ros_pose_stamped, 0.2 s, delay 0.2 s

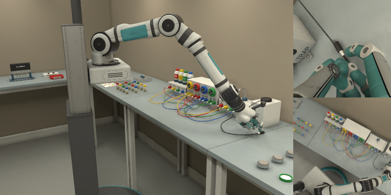R 722 -354 40, 65 2 -76, -76 -1 -65, 17, tips 0 30 95, 21 -7 147, -2 -7 133, 7 -11 110, -21 -7 147. Base. Camera -125 -1477 578, 25 93 -27, 96 -27 -3
pose: {position: {x: 0.7224, y: -0.3538, z: 0.0399}, orientation: {x: -0.670, y: 0.658, z: -0.239, w: 0.247}}
gripper: {position: 0.0171}
thumb: {thumb_x: 0.0000, thumb_y: 0.0298, thumb_z: 0.0949}
index: {index_x: 0.0211, index_y: -0.0067, index_z: 0.1469}
middle: {middle_x: -0.0016, middle_y: -0.0067, middle_z: 0.1329}
ring: {ring_x: 0.0075, ring_y: -0.0105, ring_z: 0.1104}
little: {little_x: -0.0212, little_y: -0.0071, little_z: 0.1469}
base: {forward: 0.0000, left: 0.0000, turn_left: 0.000}

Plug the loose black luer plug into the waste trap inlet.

pose: {position: {x: 0.7229, y: -0.3518, z: 0.0396}, orientation: {x: -0.669, y: 0.659, z: -0.240, w: 0.246}}
gripper: {position: 0.0213}
thumb: {thumb_x: 0.0000, thumb_y: 0.0277, thumb_z: 0.0999}
index: {index_x: 0.0212, index_y: -0.0066, index_z: 0.1469}
middle: {middle_x: -0.0022, middle_y: -0.0070, middle_z: 0.1324}
ring: {ring_x: 0.0124, ring_y: -0.0168, ring_z: 0.0931}
little: {little_x: -0.0209, little_y: -0.0074, little_z: 0.1470}
base: {forward: 0.0002, left: 0.0000, turn_left: 0.000}
